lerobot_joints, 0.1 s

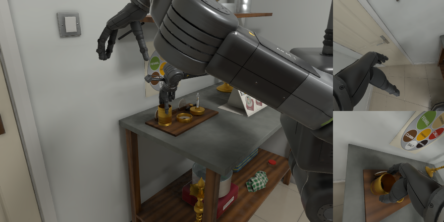R joints 79 54 -82 95 -134 97 -77, 531 -381 95, 0 0 -100, 44 -90 0, 76, tips 15 2 124, 24 93 126, 7 92 125, -10 40 66, -22 39 59. L joints 120 18 -83 80 -100 93 -118, 532 31 410, 0 0 -100, -100 0 0, 96, tips 15 12 123, 21 -106 124, 4 -106 125, -13 -107 122, -28 -104 102. Torso joints 290. Base. Camera 251 674 530, 23 -89 -38, -97 -25 0
{"right_j1.pos": 79.5, "right_j2.pos": 53.7, "right_j3.pos": -82.2, "right_j4.pos": 94.8, "right_j5.pos": -133.7, "right_j6.pos": 97.0, "right_j7.pos": -77.0, "right_grip.pos": 79, "right_thumb_x.pos": 15.1, "right_thumb_y.pos": 1.7, "right_thumb_z.pos": 124.4, "right_index_x.pos": 23.9, "right_index_y.pos": 93.4, "right_index_z.pos": 125.8, "right_middle_x.pos": 6.7, "right_middle_y.pos": 92.2, "right_middle_z.pos": 125.4, "right_ring_x.pos": -9.9, "right_ring_y.pos": 40.3, "right_ring_z.pos": 65.7, "right_little_x.pos": -21.6, "right_little_y.pos": 39.3, "right_little_z.pos": 59.3, "left_j1.pos": 120.1, "left_j2.pos": 17.7, "left_j3.pos": -82.8, "left_j4.pos": 80.0, "left_j5.pos": -99.6, "left_j6.pos": 92.8, "left_j7.pos": -118.4, "left_grip.pos": 100, "left_thumb_x.pos": 15.1, "left_thumb_y.pos": 12.0, "left_thumb_z.pos": 123.1, "left_index_x.pos": 21.1, "left_index_y.pos": -105.7, "left_index_z.pos": 124.2, "left_middle_x.pos": 4.0, "left_middle_y.pos": -106.2, "left_middle_z.pos": 125.3, "left_ring_x.pos": -12.5, "left_ring_y.pos": -106.9, "left_ring_z.pos": 121.5, "left_little_x.pos": -28.1, "left_little_y.pos": -104.4, "left_little_z.pos": 102.2, "t1.pos": 290.1, "forward.pos": 0.0, "left.pos": 0.0, "turn_left.pos": 0.0}

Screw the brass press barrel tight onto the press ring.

{"right_j1.pos": 79.2, "right_j2.pos": 53.5, "right_j3.pos": -82.4, "right_j4.pos": 94.6, "right_j5.pos": -134.0, "right_j6.pos": 96.7, "right_j7.pos": -76.8, "right_grip.pos": 72, "right_thumb_x.pos": 15.1, "right_thumb_y.pos": 5.0, "right_thumb_z.pos": 124.4, "right_index_x.pos": 23.9, "right_index_y.pos": 90.1, "right_index_z.pos": 125.8, "right_middle_x.pos": 6.7, "right_middle_y.pos": 88.2, "right_middle_z.pos": 125.4, "right_ring_x.pos": -9.9, "right_ring_y.pos": 40.3, "right_ring_z.pos": 65.9, "right_little_x.pos": -21.4, "right_little_y.pos": 38.9, "right_little_z.pos": 59.7, "left_j1.pos": 120.1, "left_j2.pos": 17.7, "left_j3.pos": -82.8, "left_j4.pos": 80.0, "left_j5.pos": -99.6, "left_j6.pos": 92.8, "left_j7.pos": -118.4, "left_grip.pos": 100, "left_thumb_x.pos": 15.1, "left_thumb_y.pos": 12.0, "left_thumb_z.pos": 123.1, "left_index_x.pos": 21.1, "left_index_y.pos": -105.7, "left_index_z.pos": 124.2, "left_middle_x.pos": 4.0, "left_middle_y.pos": -106.2, "left_middle_z.pos": 125.3, "left_ring_x.pos": -12.5, "left_ring_y.pos": -106.9, "left_ring_z.pos": 121.5, "left_little_x.pos": -28.1, "left_little_y.pos": -104.4, "left_little_z.pos": 102.2, "t1.pos": 290.2, "forward.pos": -0.1, "left.pos": -0.1, "turn_left.pos": 0.0}
